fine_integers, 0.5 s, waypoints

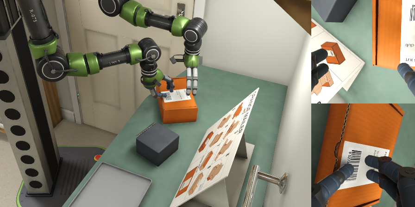R 516 -49 103, 55 34 -76, 65 40 65, 16, tips 0 -22 148, 12 11 147, -12 11 147. L 601 -112 154, -2 -50 -87, 3 87 -50, 100, tips 0 59 145, 12 -58 147, -12 -58 147. Base. Camera 436 -1145 908, 2 78 -62, 100 -1 2
51640,-4921,10250,12956,23310,8546,1620,0,-2213,14760,1151,1114,14689,-1151,1120,14692,60125,-11230,15402,-537,-30184,8101,9952,0,5891,14539,1151,-5771,14700,-1151,-5770,14703,0,0,0

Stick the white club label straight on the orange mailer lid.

50808,-5392,12004,13021,23381,8457,2412,0,-2849,14994,1151,1155,14667,-1152,1161,14671,60098,-11261,15354,-538,-30181,8092,9996,0,5958,14553,1151,-5808,14695,-1152,-5807,14698,-8,-11,-5
